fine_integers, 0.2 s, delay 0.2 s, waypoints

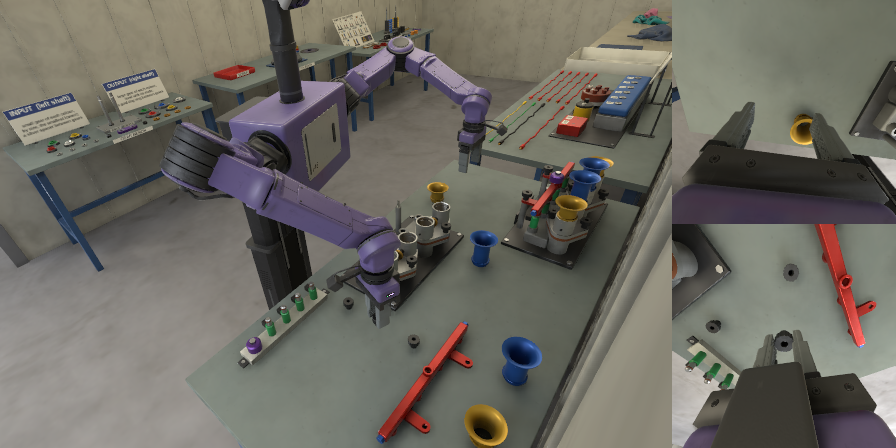R 415 -339 128, 0 -2 -100, 81 -59 1, 26. L 468 380 141, 0 0 -100, -27 -96 0, 78. Base. Camera 634 -841 781, -41 70 -59, 89 44 -10
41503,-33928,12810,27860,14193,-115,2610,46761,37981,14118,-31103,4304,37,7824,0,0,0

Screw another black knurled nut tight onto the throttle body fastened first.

42630,-22428,15415,18533,25254,-145,0,46787,38021,14151,-31087,4301,-21,7824,-1,1,1
